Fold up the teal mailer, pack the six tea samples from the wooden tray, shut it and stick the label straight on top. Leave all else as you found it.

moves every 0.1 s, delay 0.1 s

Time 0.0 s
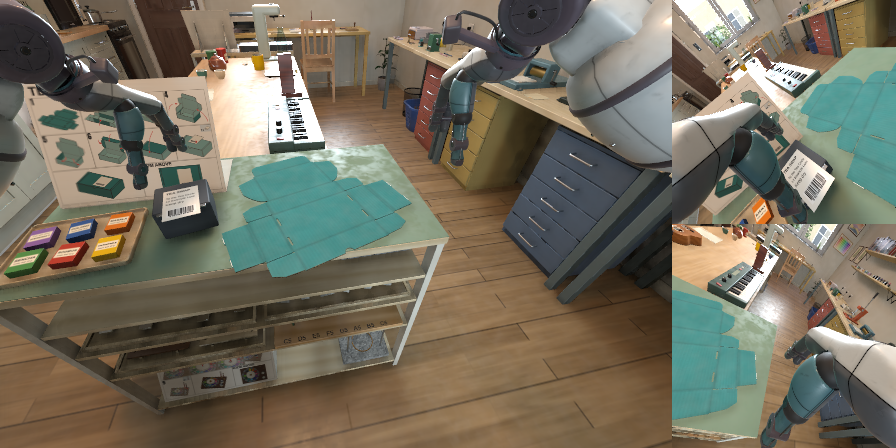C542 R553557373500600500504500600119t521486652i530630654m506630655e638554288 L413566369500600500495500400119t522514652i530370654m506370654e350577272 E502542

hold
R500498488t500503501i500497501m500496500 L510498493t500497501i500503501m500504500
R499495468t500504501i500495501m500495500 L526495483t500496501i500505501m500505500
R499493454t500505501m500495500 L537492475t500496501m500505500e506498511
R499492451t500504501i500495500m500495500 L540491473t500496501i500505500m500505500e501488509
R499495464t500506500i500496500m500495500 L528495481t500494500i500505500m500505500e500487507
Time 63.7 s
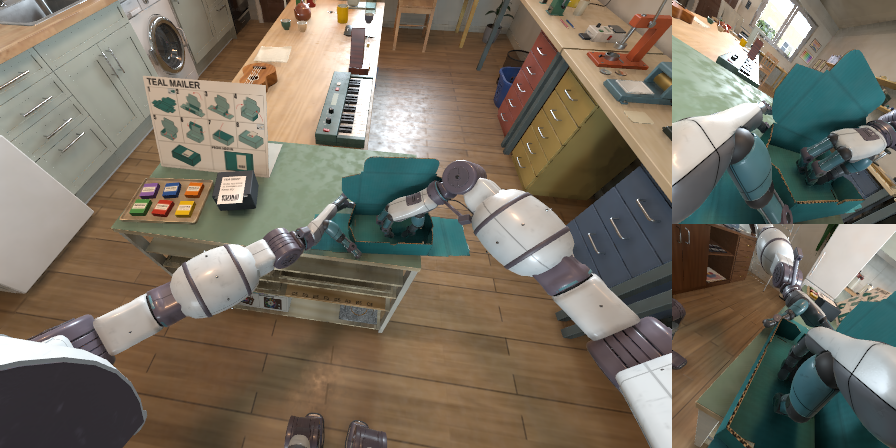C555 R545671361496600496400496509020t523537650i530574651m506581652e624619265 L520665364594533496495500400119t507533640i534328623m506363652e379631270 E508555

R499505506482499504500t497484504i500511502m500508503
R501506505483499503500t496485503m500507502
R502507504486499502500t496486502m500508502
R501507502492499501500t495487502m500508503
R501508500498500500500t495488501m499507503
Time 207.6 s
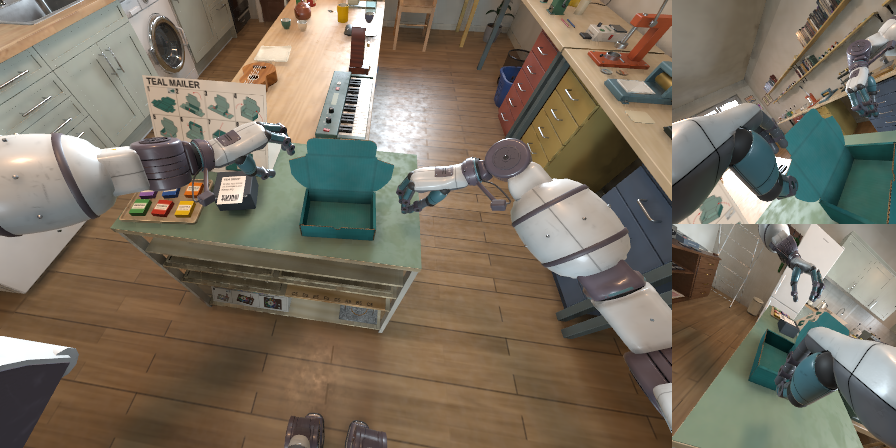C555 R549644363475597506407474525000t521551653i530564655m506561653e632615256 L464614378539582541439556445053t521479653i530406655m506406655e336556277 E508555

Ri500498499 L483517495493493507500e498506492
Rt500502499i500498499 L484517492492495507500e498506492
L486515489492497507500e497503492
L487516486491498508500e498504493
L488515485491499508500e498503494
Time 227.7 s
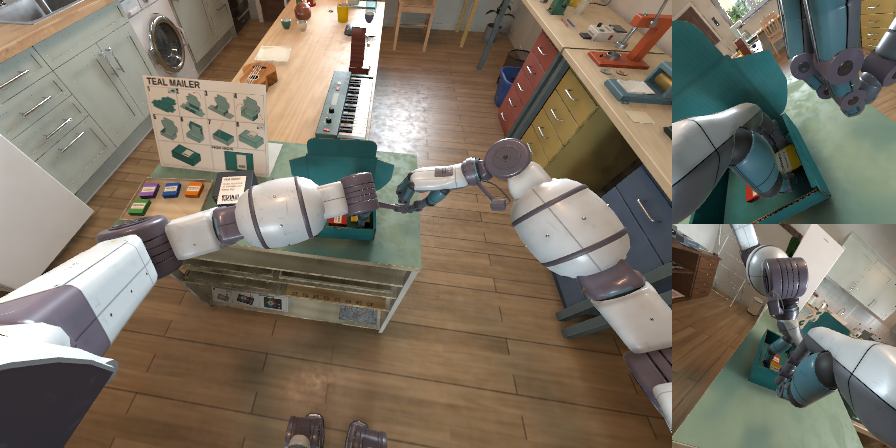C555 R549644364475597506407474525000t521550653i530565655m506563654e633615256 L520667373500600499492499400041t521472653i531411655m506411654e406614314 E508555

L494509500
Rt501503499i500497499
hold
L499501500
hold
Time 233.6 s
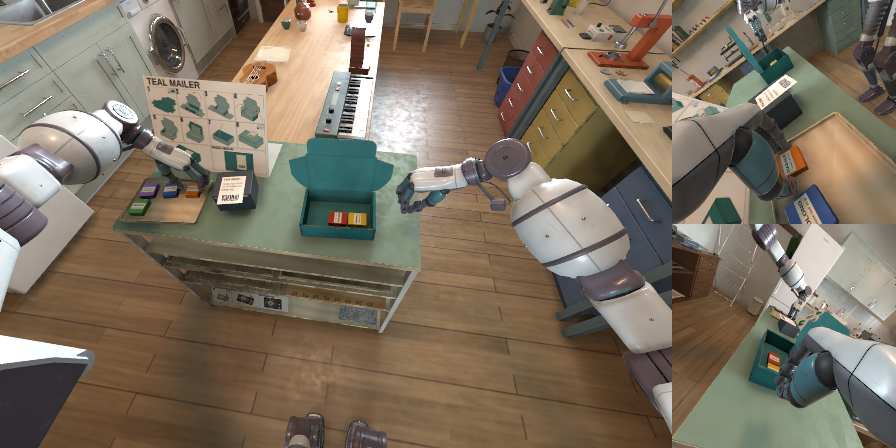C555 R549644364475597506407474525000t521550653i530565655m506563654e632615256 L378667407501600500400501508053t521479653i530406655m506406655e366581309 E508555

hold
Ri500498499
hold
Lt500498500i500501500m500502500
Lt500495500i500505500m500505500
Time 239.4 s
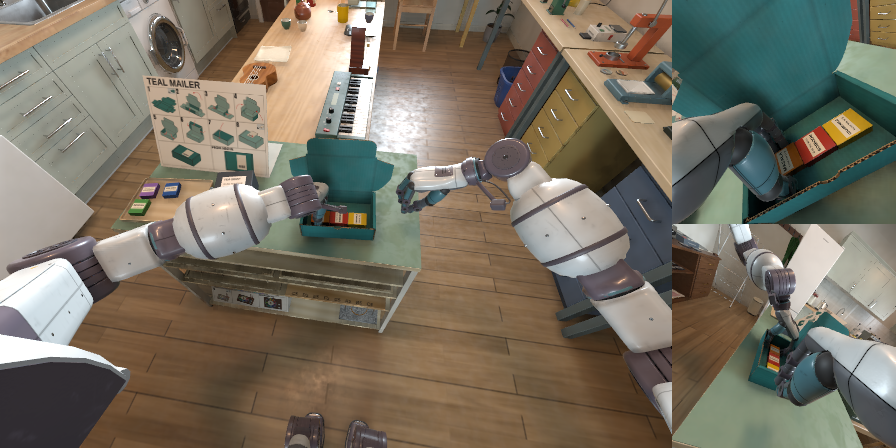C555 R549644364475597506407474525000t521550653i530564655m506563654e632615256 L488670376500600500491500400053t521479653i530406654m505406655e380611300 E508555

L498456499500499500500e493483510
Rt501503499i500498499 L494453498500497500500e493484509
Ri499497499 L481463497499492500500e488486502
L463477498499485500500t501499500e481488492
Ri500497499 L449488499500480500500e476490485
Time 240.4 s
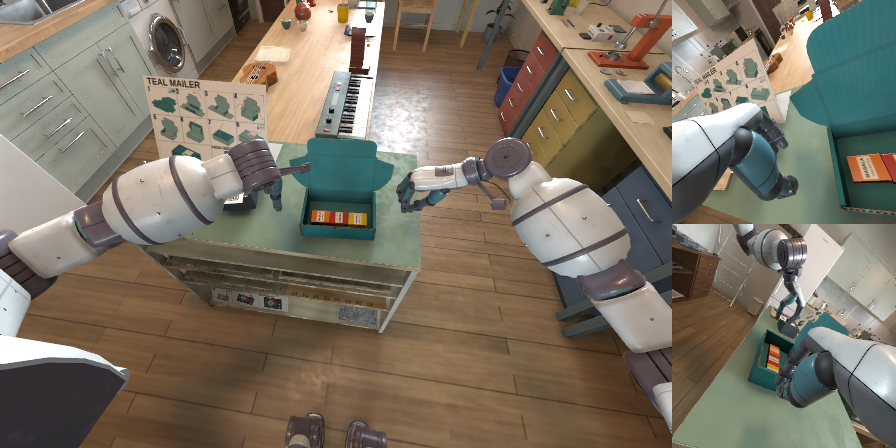C555 R549644364475596506407474525000t521550653i530565655m506563654e633615256 L454645376501600500538500408052t522478653i530406654m505406655e362598293 E508555

Ri500498499 L440499517500476501500e488491492
L440501518499476501500e491492494
L440501519499476501500e494493496
L440500520500475501500e495494498
L441501519500475501500e497496500
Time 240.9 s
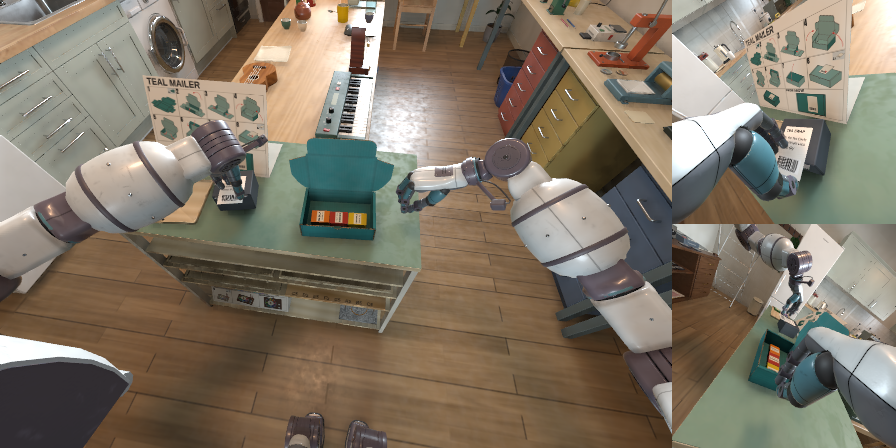C555 R549644364475596507407474525000t521550653i530565654m506563654e632615256 L421645385501600500574499433052t522478653i530406654m505406655e355593288 E508555

L441501519500476501500e499497502
L440499520501476501500e501497504
L440501519500476501500e503499506
L440501519500476501500e506500509
L441500520500476502500e508499512
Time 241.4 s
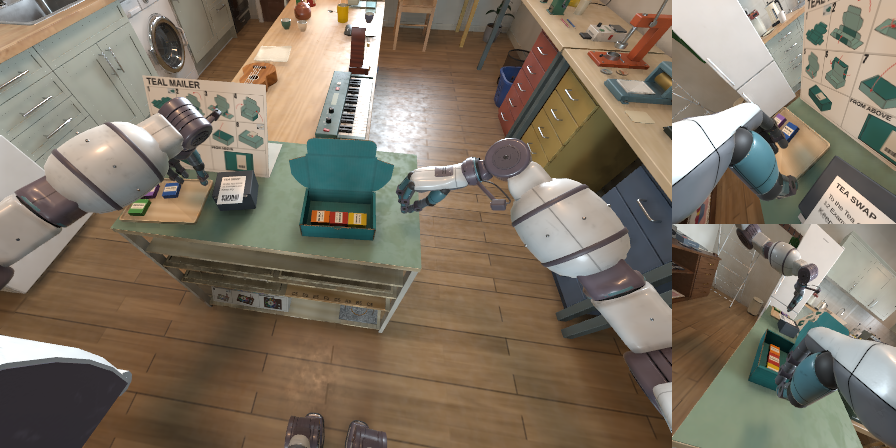C555 R549644364475597506407474525000t521550653i530565654m506563654e632615256 L389645395501600499596499473052t522478653i530406654m505406655e355590289 E508555

L445505519501478502500e510501514
L450514516501481501500e511503513
L461525512500487501500
L475533508500494501500
L488528503501498502500
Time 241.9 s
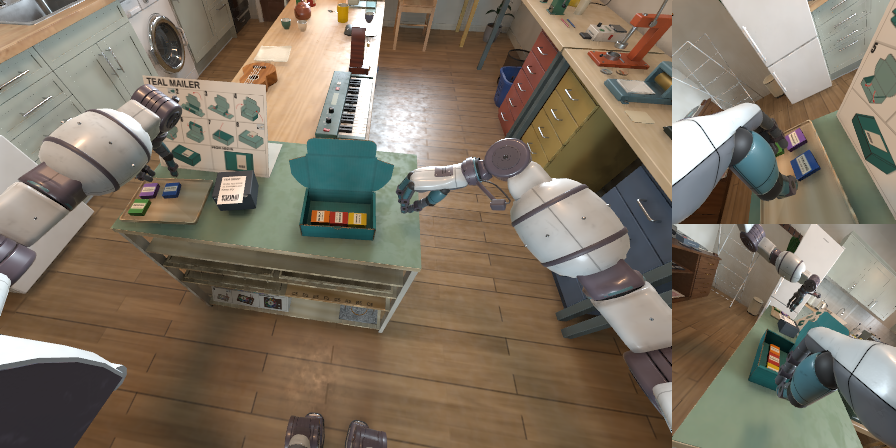C555 R549644364475597506407474525000t521550653i530565654m506563654e632615256 L362650405501600499600499509052t522478653i530406654m505406655e360592296 E508555

L496513501
L499502501501500501500
hold
L501501500
L501511503
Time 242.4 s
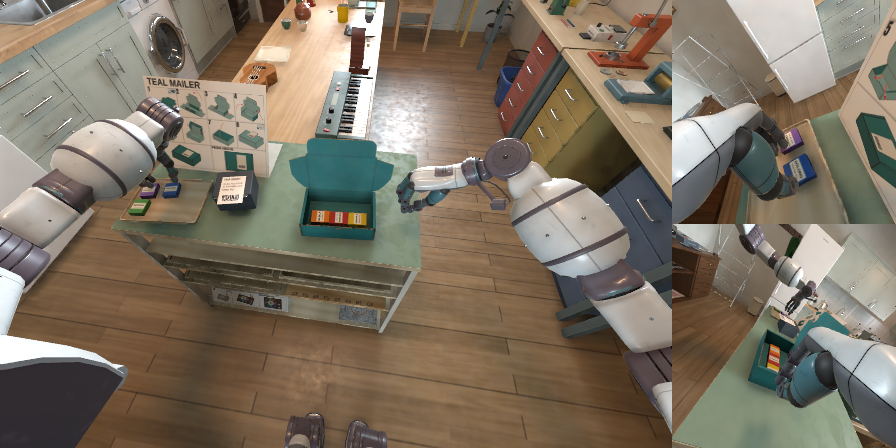C555 R549644364475597506407474525000t521550653i530565654m506563654e632615256 L359658406500600500599500511052t522478653i530406654m505406655e362594296 E508555

L501526507500499500500
L501531506
L501526503
L500515501
L500506499
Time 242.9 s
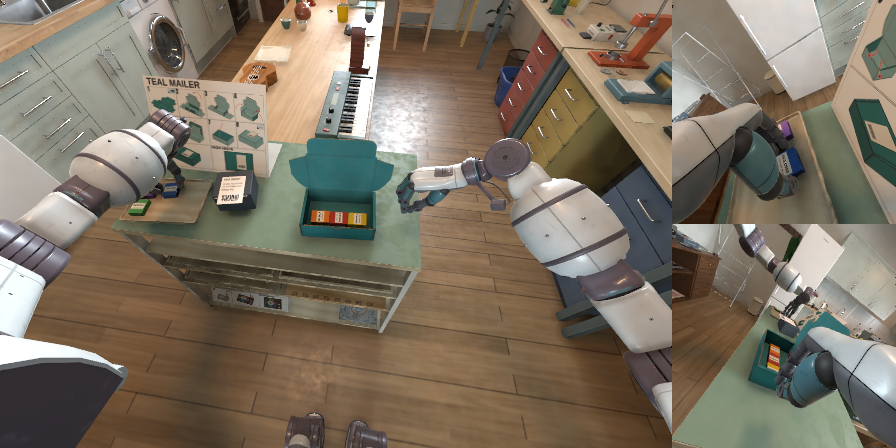C555 R549644364475597506407474525000t521550653i530565654m506563654e632615256 L359668408500600500599500512052t522478653i530406654m505406655e367598298 E508555

hold
hold
L499503500500499499500t500499500
L499501500t500496500i500504500m500503500
Lt500495500i500507500m500507500
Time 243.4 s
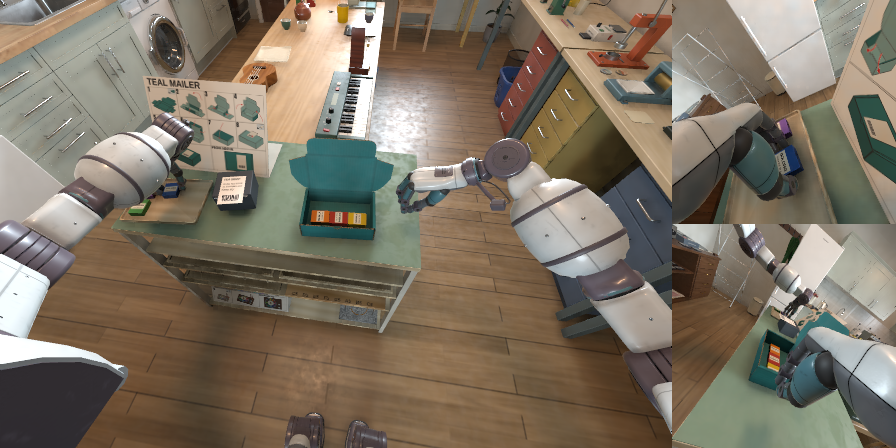C555 R549644364475596506407474525000t521550653i530565654m506563654e632615256 L359669408499600499599501512051t522478653i530406654m506406654e367599299 E508555

Lt500495500i500506500m500510500
Lt500496500i500505500m500504500
L500497500t500496499i500501500m500498500
L500482500t500490498i500503499m500499499e492491499
L500464500t501485497i500507498m500502499e488484499
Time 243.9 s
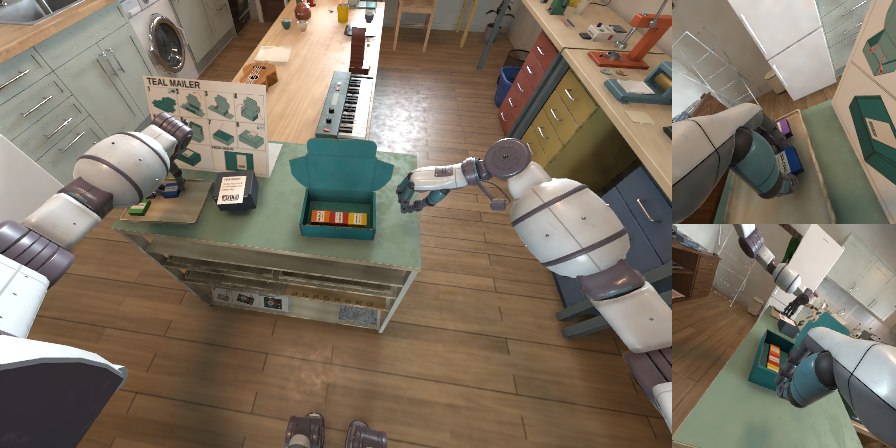C555 R549644364475597506407474525000t521550653i530565654m506563654e632615256 L359669408500600500599500513043t522475654i530412655m505411655e367599299 E508555

L503450500500501500500m500505498e487481499
L508446498500503500500t501487498i500510499m500506499
L521458493500507499500
L535473488499513499500i500509498
L548487483499517500500
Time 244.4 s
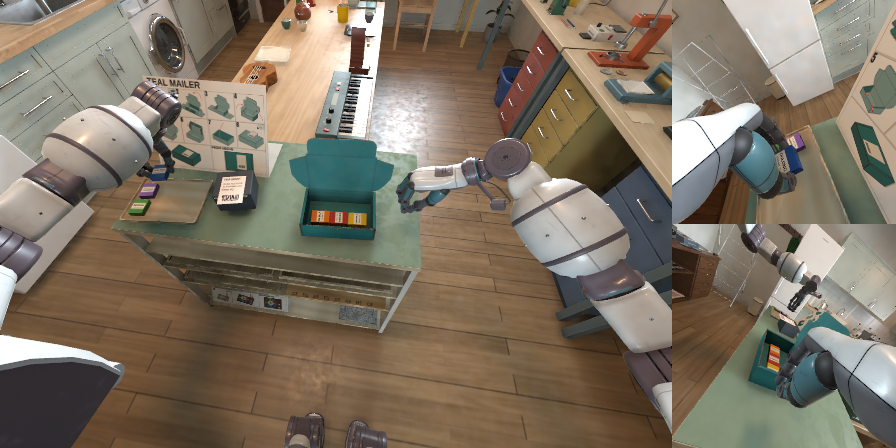C555 R549644364475596506407474525000t521550653i530565654m506563654e632615256 L363646407500600501600500507041t521473653i530412655m505411654e360591297 E508555

L555495481499520500500e490499488
L559500479499521499500e493500490
L559500479499521499500e496502492
L559499479500521499500e498503494
L559502479499521499500e500504497
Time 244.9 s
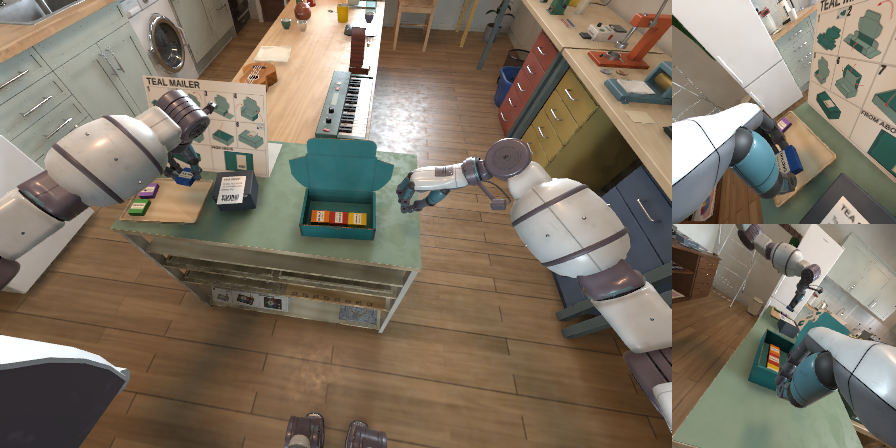C555 R549644364475596506407474525000t521550653i530565654m506563654e632615256 L392642396499600501596501472041t521473653i530412654m505411654e356591291 E508555

L559501479499521499500e503505499
L560500480499521499500e505506501
L560500479499521499500e506507503
L559501479499521499500e508509505
L558500480500521499500e510510506
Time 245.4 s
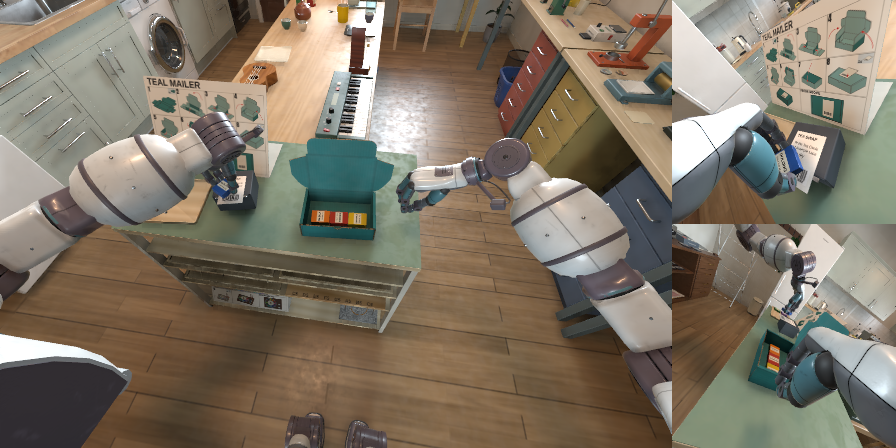C555 R549644364475597506407474525000t521550653i530565654m506563654e632615256 L423642384499600500578501437041t521473653i530412654m505411654e358594291 E508555

L559500481500521499500e513510508
L560502484499521499500e517511511
Ri499497500 L561504488499521499500e520513514
L561506492499521499500e523514516
Ri499497499 L561506496500521499500e526513518
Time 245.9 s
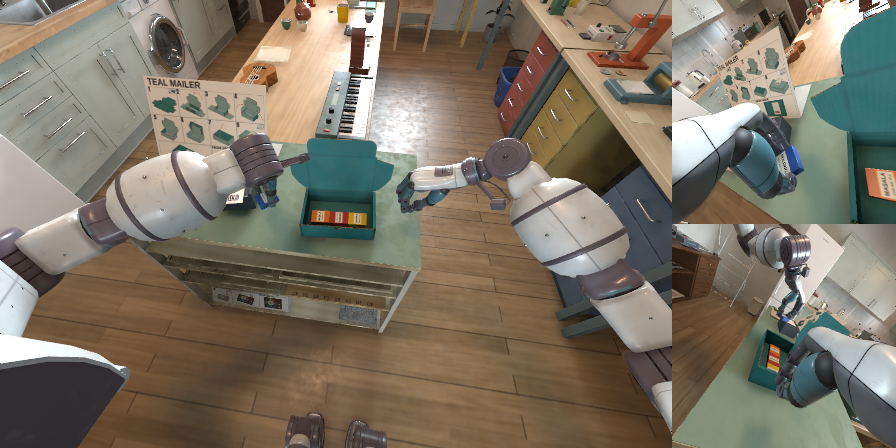C555 R549644364475597506407474525000t521550653i530565655m506563654e632615256 L455643375499600500548501412041t521473653i530412654m505411654e366600297 E508555

L561506500500521499500e528511519
Ri500498499 L560508502500521499500e530511519
L560508502500521499500e531510519
L558509502500520499500e531509518
L547513502500516499500e525508512
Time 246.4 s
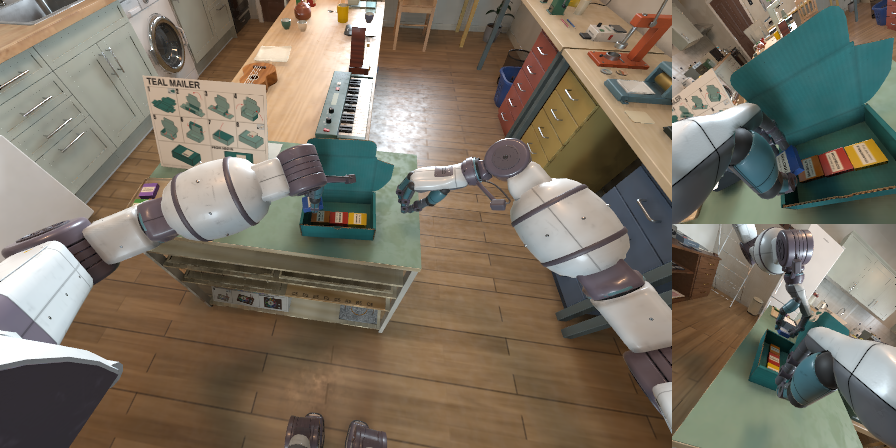C555 R549644364475597506407474525000t521550653i530565655m506563654e632615256 L488647374499600500510500401041t521473653i530412654m505411654e382606307 E508555

L533520502500511499500e518509505
L516529502501506499500e509510497
L505534502e502511492
L499530501
L498521501
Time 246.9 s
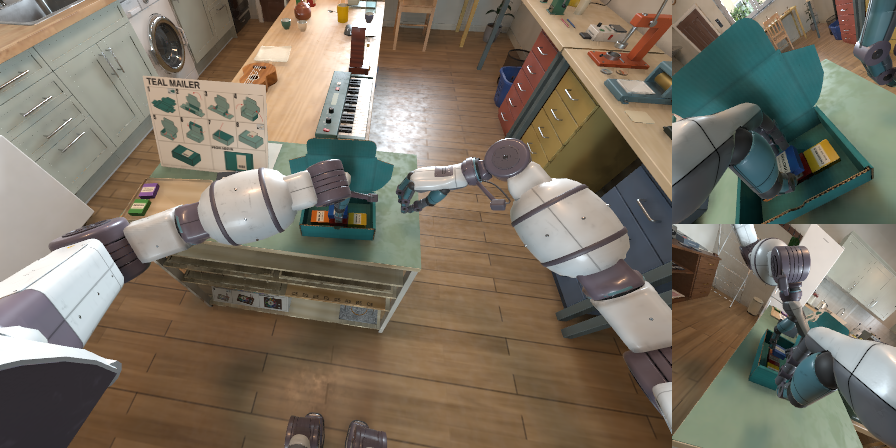C555 R549644364475597506407474525000t521550653i530565655m506563654e632615256 L504659375499600500492500400041t521473653i530412654m505412654e392611309 E508555

L499511500500500499500
hold
hold
hold
Lt501489498i499506499m501503499
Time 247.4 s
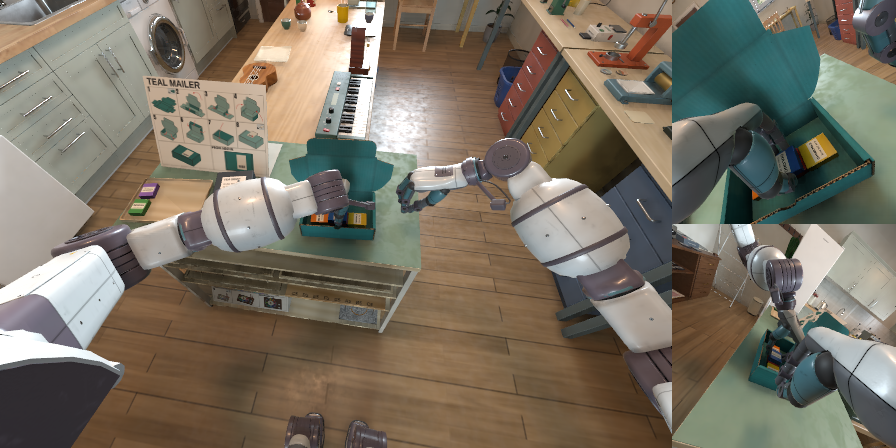C555 R549644364475597506407474525000t521550653i530565655m506563654e632615256 L503664375500600500492500400041t522473653i530412654m505412654e391613308 E508555

Lt500496500i500502500m500501500
Lt500501500i500499500m500499500
hold
Lt500501500i500499500m500499500
Li500499500m500499500
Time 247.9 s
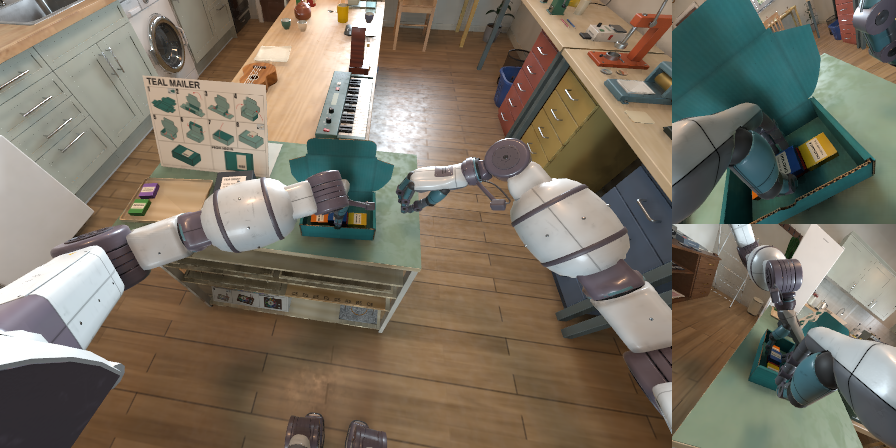C555 R549644364475597506407474525000t521550653i530565655m506563654e632615256 L503665375500600500492500400045t521476654i530411654m505410654e391613307 E508555

Lt500503500i500497500m500497500
Lt500504500i500496500m500496500
Lt500503500i500497500
hold
L500497500i500499500
L500482500t500499500
L499466500
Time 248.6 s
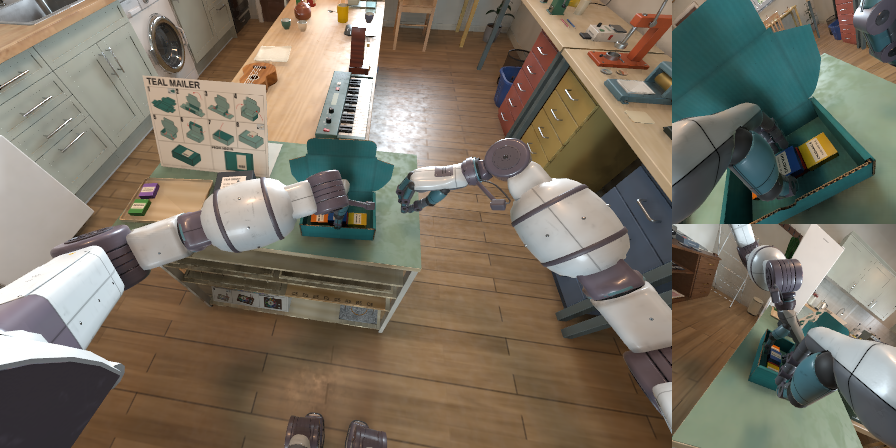C555 R549644364475597506407474525000t521550653i530565655m506563654e632615256 L503664375500600500492500400052t521479653i530407654m505406654e391613307 E508555

L492462499500498500500e493486508
L482468498499495500500e487486504
L464480499499489500500e478489494
L448489500500485500500e470489485
L439495500500483501500e466489479
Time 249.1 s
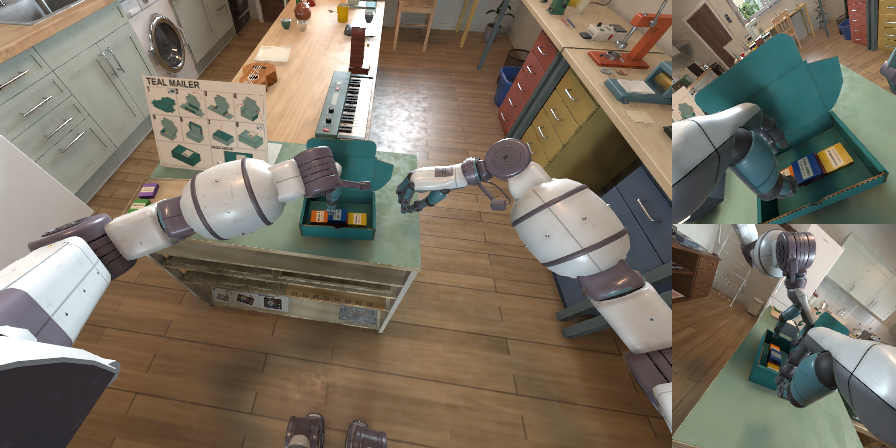C555 R549644364474596506407474525000t521550653i530565655m506563654e632615256 L495648374500600500500500400052t521478653i530406654m505406654e385607308 E508555

L438496500500482501500e466488479
L439496500499482500500e467486479
L438498500499482501500e468486478
L438496502500482501500e470484479
L438498503500482501500e472483479
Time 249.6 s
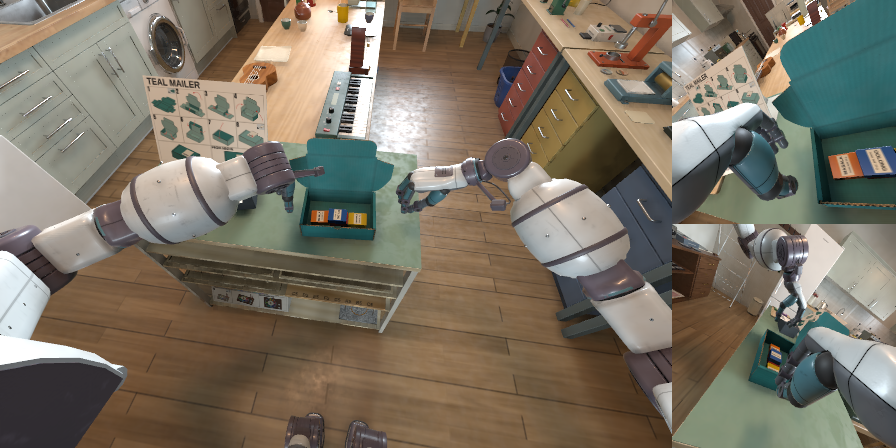C555 R549644364474596506407474525000t521550653i530565655m506563654e632615256 L462645375501600500533500406052t521478653i530406654m505406654e366600297 E508555

L438498505500482501500e475483480
L439498505499482501500e477482481
L439500505499482501500e479482483
L439500507500482501500e480482483
L439500507500482500500e482483484
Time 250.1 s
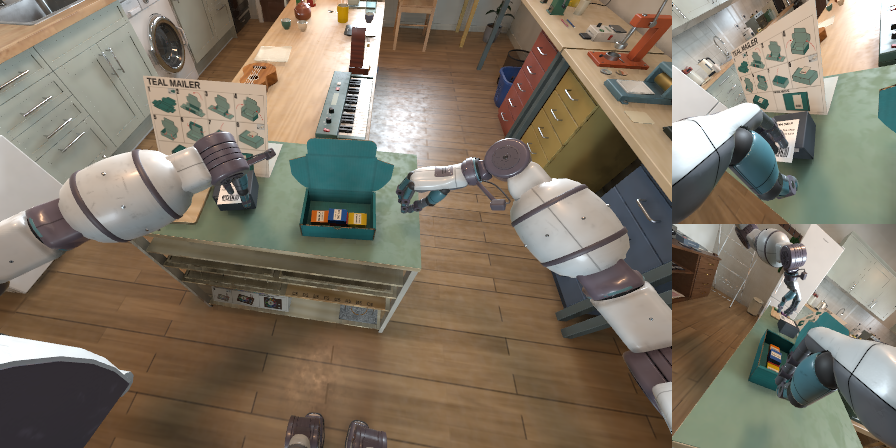C555 R549644364475596506407474525000t521550653i530565655m506563654e632615256 L428645377500600500562500422052t521478653i530406654m505406654e352590286 E508555

L439499507500482500500e484483485
L439500506500483501500e486484487
L439498507500483501500e487484489
L439500506500482501500e489486490
L439499506500482501500e492487492
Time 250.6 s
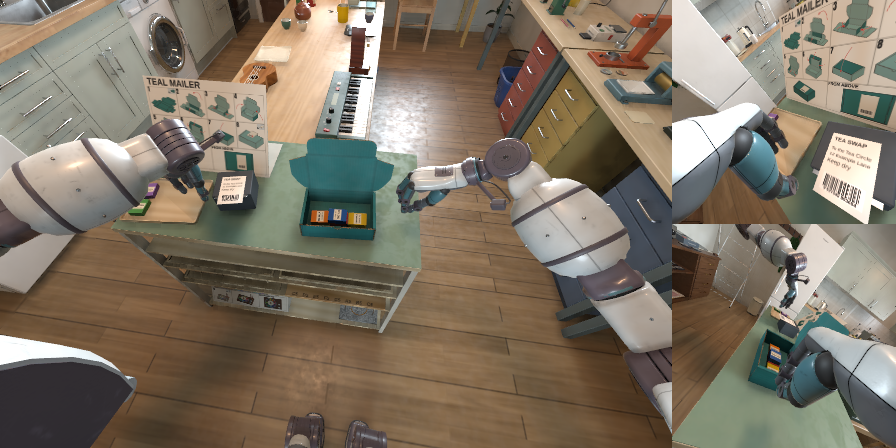C555 R549644364475597506407474525000t521550653i530565655m506563654e632615256 L395644381501600500585499447052t521478653i530406654m505406654e344580278 E508555

L439498507500482501500e493489493
L439500506500482501500e495491495
L439501506500482501500
L440499507501483501500
L445507505500485501500
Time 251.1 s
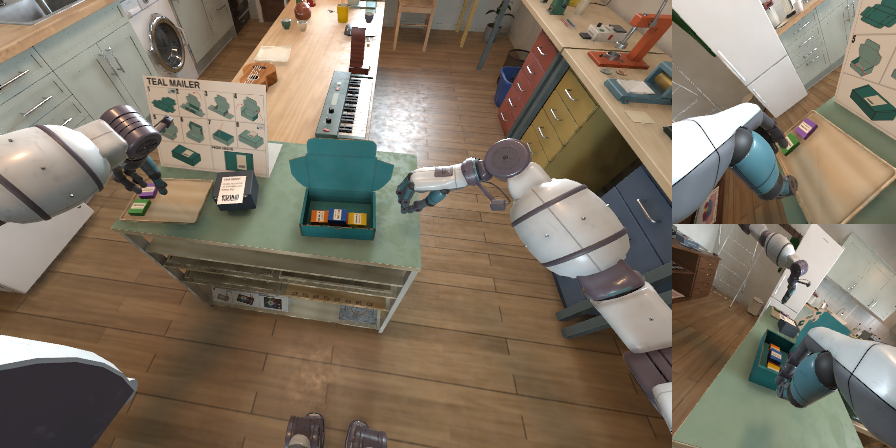C555 R549644364475596506407474525000t521550653i530565655m506563654e632615256 L362644385501600500598499478052t521478653i530406654m505406654e340575275 E508555

L452516504500488501500
L466527504500493501500
L480533502500497501500
L492523501
L498508500
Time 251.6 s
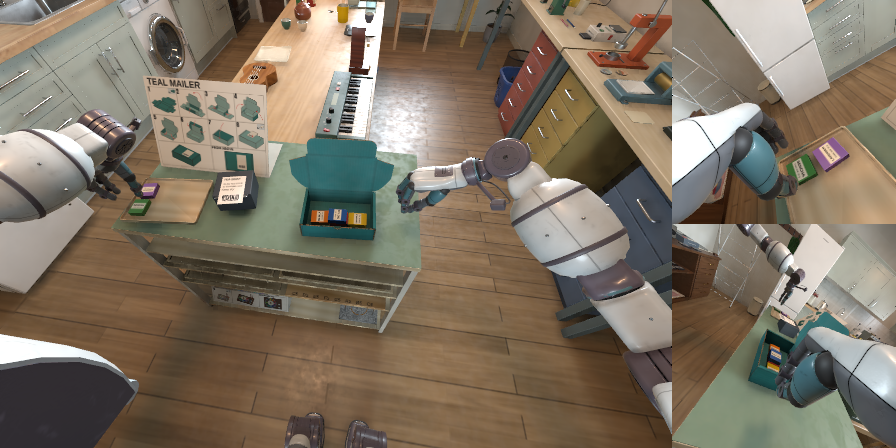C555 R549644364475597506407474525000t521550653i530565655m506563654e632615256 L340655388501600499600499497052t521478653i530406654m505406654e342579276 E508555

L501500500501500501500
hold
hold
hold
Ri501498499
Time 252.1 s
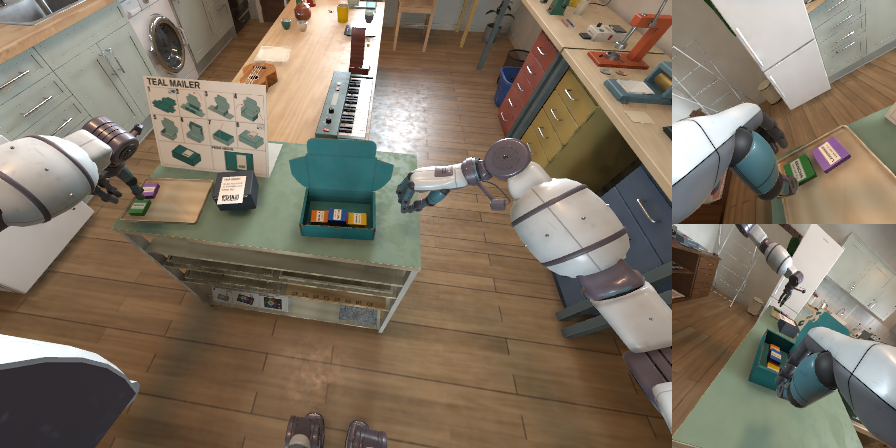C555 R549644364475597506407474525000t521550653i530565655m506563654e632615256 L339656388500600500600500497052t521478653i530406654m505406654e342580276 E508555

Rt501502499 L502506501
Ri500498499 L504517502e504506505
L504523503
L502521502
L502515501
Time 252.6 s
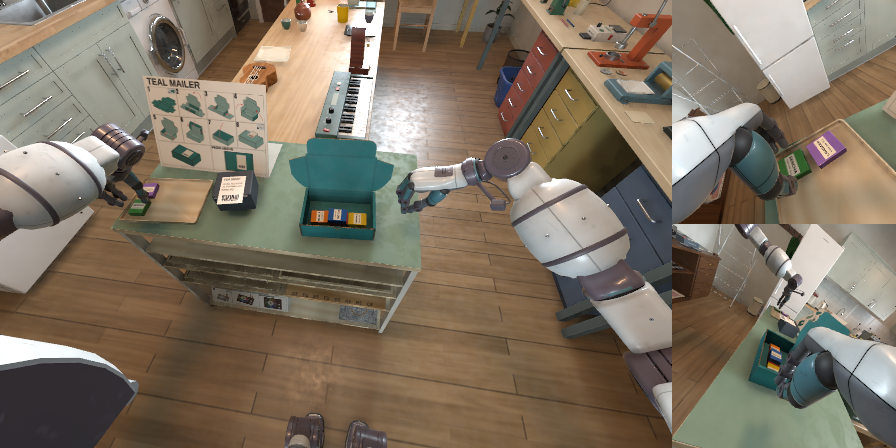C555 R549644364475597506407474525000t521550652i530565655m506563654e632615256 L340662388500600500600500497052t521478653i530406654m505406654e344582277 E508555

L503507499
L503504499
L501507500
L500510500
hold
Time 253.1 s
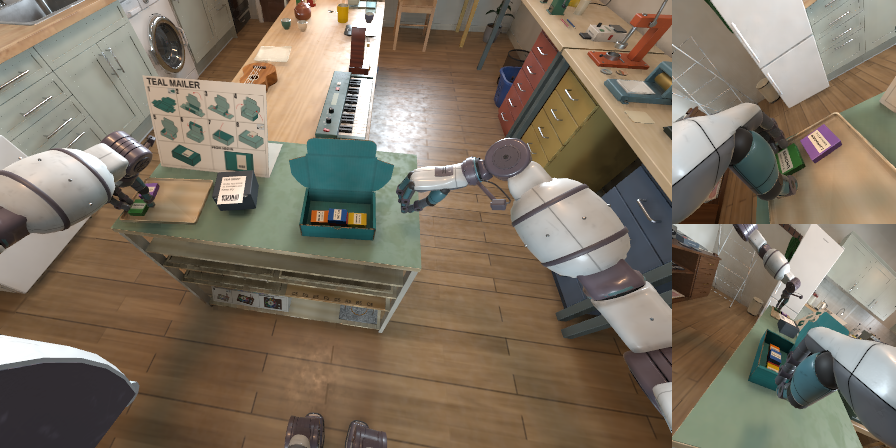C555 R549644364475597506407474525000t521550652i530565655m506563654e632615256 L341667389500600500600500497052t521478653i530406654m505406654e345585278 E508555

hold
hold
hold
hold
hold
